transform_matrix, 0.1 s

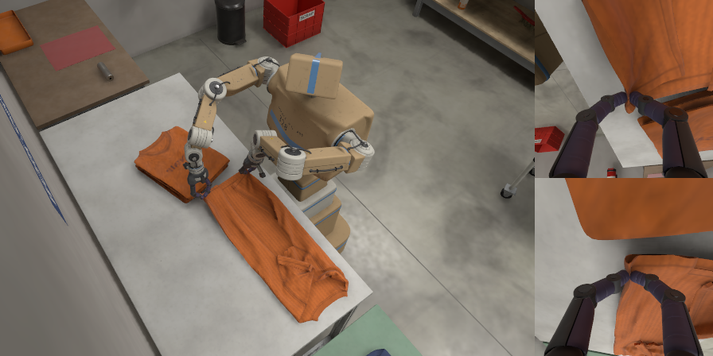R 517 -66 70, 8 21 -97, -99 -9 -10, 0, tips 0 0 144, 0 16 145. L 282 -60 72, 1 -30 -96, 100 -9 4, 0, tips 0 15 145, 0 -2 146. Base. Camera 904 838 1558, -36 -45 -82, -80 60 3
right matrix: 0.107 -0.991 0.084 0.517 -0.973 -0.087 0.212 -0.066 -0.203 -0.105 -0.974 0.070; gripper: 0.000; thumb: 0.000 0.000 0.144; index: 0.000 0.016 0.145
left matrix: 0.096 0.995 0.010 0.282 0.951 -0.088 -0.296 -0.060 -0.294 0.038 -0.955 0.072; gripper: 0.000; thumb: 0.000 0.015 0.145; index: 0.000 -0.002 0.146
base: 0.000 0.000 0.000

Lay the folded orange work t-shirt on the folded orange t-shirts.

right matrix: 0.182 -0.971 0.158 0.529 -0.970 -0.151 0.190 -0.066 -0.160 -0.188 -0.969 0.088; thumb: 0.000 0.027 0.124; index: 0.000 -0.027 0.117
left matrix: 0.046 0.997 0.055 0.294 0.949 -0.026 -0.315 -0.073 -0.313 0.066 -0.947 0.090; thumb: 0.000 -0.018 0.126; index: 0.000 0.040 0.110
